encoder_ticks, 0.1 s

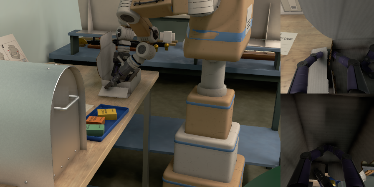R joints 77 -5 -103 48 -60 9 -45, 436 -12 18, -3 29 -96, -99 -17 -2, 0, tips 0 -6 144, 0 4 145. L joints 84 -11 -129 91 -74 -48 -58, 447 104 44, 70 11 -70, 16 -99 0, 22, tips 0 20 146, 0 -19 147. Torso joints 536. Base. Camera -248 1589 580, 32 -89 -33, -94 -35 2
2926,1996,872,2593,1371,2153,1533,0,0,-6,144,0,4,145,3007,1926,576,3085,1202,1497,1387,22,0,20,146,0,-19,147,536,0,0,2048

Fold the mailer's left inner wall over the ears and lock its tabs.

2911,1988,860,2571,1374,2160,1525,0,0,19,129,0,-32,119,2980,1912,546,3051,1209,1457,1395,21,0,20,146,0,-18,147,535,0,0,2048
